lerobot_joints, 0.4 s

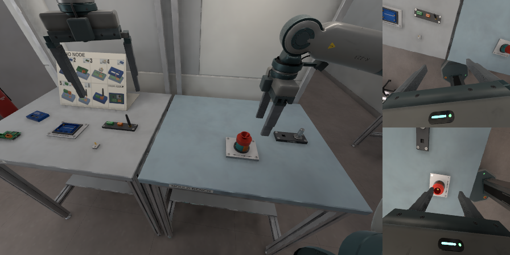R joints 115 66 -95 124 -72 98 -9, 461 -353 184, 0 1 -100, -92 38 0, 80. L joints 123 26 -94 94 -59 98 -111, 553 96 322, 0 0 -100, 0 -100 0, 128. Torso joints 666. Camera 136 -22 519, 72 -18 -67, -25 -97 0
{"right_j1.pos": 114.7, "right_j2.pos": 66.2, "right_j3.pos": -95.4, "right_j4.pos": 123.5, "right_j5.pos": -72.3, "right_j6.pos": 98.3, "right_j7.pos": -9.3, "right_grip.pos": 63, "left_j1.pos": 123.2, "left_j2.pos": 25.8, "left_j3.pos": -94.3, "left_j4.pos": 94.1, "left_j5.pos": -59.5, "left_j6.pos": 98.0, "left_j7.pos": -110.6, "left_grip.pos": 100, "t1.pos": 666.4}

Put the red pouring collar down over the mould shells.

{"right_j1.pos": 115.4, "right_j2.pos": 66.5, "right_j3.pos": -94.9, "right_j4.pos": 123.7, "right_j5.pos": -71.1, "right_j6.pos": 99.5, "right_j7.pos": -9.1, "right_grip.pos": 63, "left_j1.pos": 123.2, "left_j2.pos": 25.8, "left_j3.pos": -94.3, "left_j4.pos": 94.1, "left_j5.pos": -59.5, "left_j6.pos": 98.0, "left_j7.pos": -110.6, "left_grip.pos": 100, "t1.pos": 666.4}
